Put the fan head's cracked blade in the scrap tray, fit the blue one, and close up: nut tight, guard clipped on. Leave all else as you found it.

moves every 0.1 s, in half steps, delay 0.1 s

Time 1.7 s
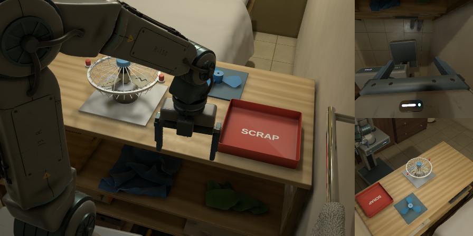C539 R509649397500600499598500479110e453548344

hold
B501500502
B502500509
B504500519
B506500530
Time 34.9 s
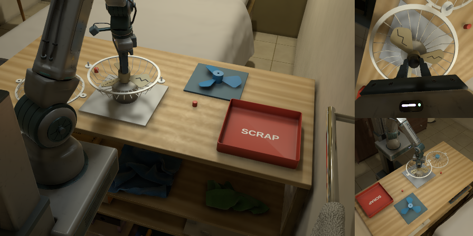C539 R459674522500600500456500590028e454560454

hold
hold
hold
R500500500500502500511
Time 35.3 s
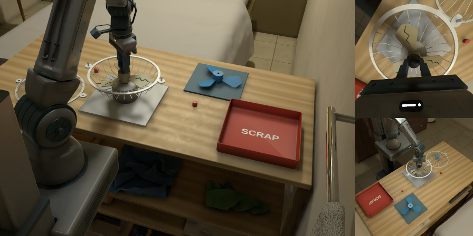C539 R459674522500600500446500584028e454560454

hold
R500500500500500500500
hold
R500500500500518500500
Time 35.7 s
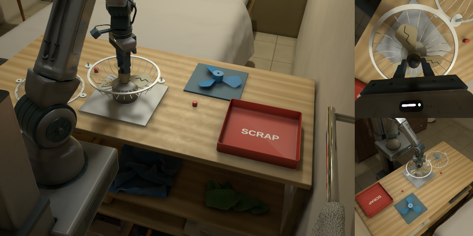C539 R459674522500600500446500584039e454560454

R500500500500552500500
R500498500500586500500
R500498500500610500500
R500500500502624501500
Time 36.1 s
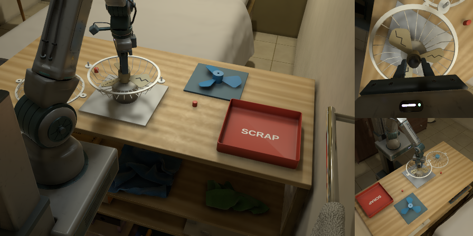C539 R459674522500600500494500600039e451559455

R500500500502628501500
R500500500502628501500
R500498500500628500500
R500500500499630502500
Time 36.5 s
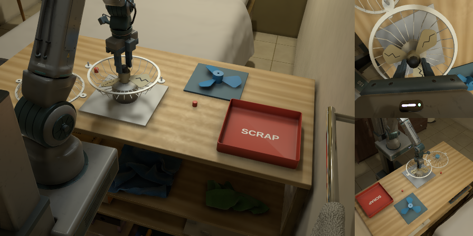C539 R459674522500600500573499568039e445558456

R500500500499630502500
R500500500502628501500
R500500500502628501500
R498500499502628501500
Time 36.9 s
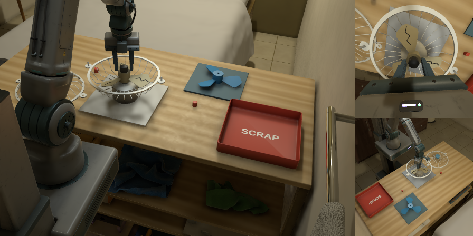C539 R459674522500600500599500486039e440558458

R500500500500630500500
R500500500500630500500
R500500500500628500500
R500500500501628503500
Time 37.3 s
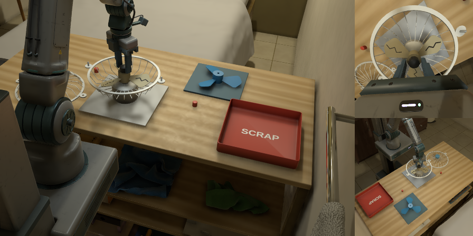C539 R459674522501600500552500414039e435558460

R500500500502628501500
R500500500502630501500
R500500500502628501500
R500500500502628501500
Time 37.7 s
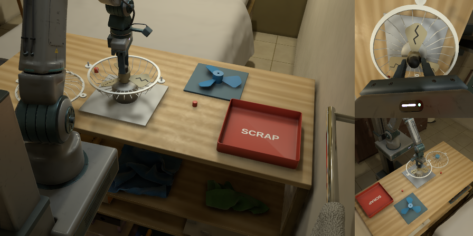C539 R459674522500600500466500406039e430558461

R500500500500628500500
R500500500500614500500
R500500500500588500500
R501500498502556501460
